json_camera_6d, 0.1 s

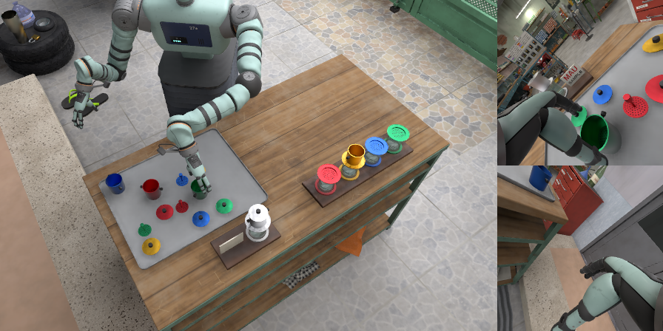R -638 -190 1549, 0 57 82, -44 74 -51, 81, tips 13 -10 103, 18 89 104, 3 90 105. L -170 57 1320, 0 57 82, -61 -65 45, 76, tips 13 6 104, 17 -81 107, 3 -84 106. Base. Camera 1961, 0 -57 -82
{"right": {"position": [-0.638, -0.190, 1.549], "rotation": [0.899, 0.360, -0.249, -0.438, 0.740, -0.510], "gripper": 0.081, "thumb": [0.013, -0.010, 0.103], "index": [0.018, 0.089, 0.104], "middle": [0.003, 0.090, 0.105]}, "left": {"position": [-0.170, 0.057, 1.320], "rotation": [-0.795, 0.495, -0.350, -0.607, -0.653, 0.453], "gripper": 0.076, "thumb": [0.013, 0.006, 0.104], "index": [0.017, -0.081, 0.107], "middle": [0.003, -0.084, 0.106]}, "base": [0.000, 0.000, 0.000]}

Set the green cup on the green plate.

{"right": {"position": [-0.639, -0.190, 1.549], "rotation": [0.899, 0.360, -0.249, -0.438, 0.740, -0.511], "gripper": 0.081, "thumb": [0.013, -0.010, 0.103], "index": [0.018, 0.089, 0.104], "middle": [0.003, 0.090, 0.105]}, "left": {"position": [-0.170, 0.058, 1.322], "rotation": [-0.795, 0.495, -0.350, -0.607, -0.653, 0.453], "gripper": 0.070, "thumb": [0.013, 0.000, 0.104], "index": [0.017, -0.083, 0.106], "middle": [0.003, -0.080, 0.106]}, "base": [0.000, 0.000, 0.000]}
